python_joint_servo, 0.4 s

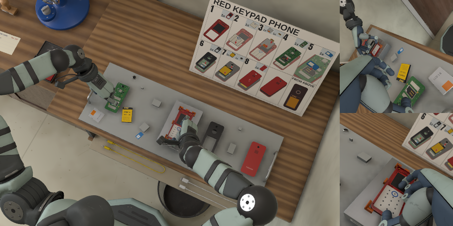R joints 131 29 45 125 32 16 8, 466 -58 862, -8 40 -91, 100 -1 -9, 31, tips 13 9 91, 13 70 92, 5 37 59, -8 34 52. L joints 134 43 38 98 33 -53 -121, 461 202 903, 0 2 -100, 17 98 2, 31, tips 13 -9 91, 13 -69 91, 5 -37 62, -9 -34 55. Torso joints 623. Base. Camera 118 -203 2201, 28 14 -95, 42 -91 -1
right.servo_j([2.280, 0.498, 0.787, 2.187, 0.560, 0.286, 0.136])
right.gripper.move(0.031)
right.move_thumb(0.013, 0.009, 0.091)
right.move_index(0.013, 0.070, 0.092)
right.move_middle(0.005, 0.037, 0.059)
right.move_ring(-0.008, 0.034, 0.052)
left.servo_j([2.340, 0.750, 0.663, 1.704, 0.579, -0.927, -2.110])
left.gripper.move(0.031)
left.move_thumb(0.013, -0.009, 0.091)
left.move_index(0.013, -0.069, 0.091)
left.move_middle(0.005, -0.037, 0.062)
left.move_ring(-0.009, -0.034, 0.055)
torso.move(0.623)
base.move(0.000, 0.000, 0.000)

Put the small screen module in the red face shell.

right.servo_j([2.312, 0.503, 0.796, 2.189, 0.574, 0.253, 0.148])
right.move_thumb(0.013, 0.010, 0.091)
right.move_index(0.013, 0.069, 0.092)
right.move_middle(0.005, 0.037, 0.062)
right.move_ring(-0.008, 0.034, 0.055)
left.move_thumb(0.013, -0.009, 0.090)
left.move_middle(0.005, -0.037, 0.063)
left.move_ring(-0.009, -0.034, 0.056)
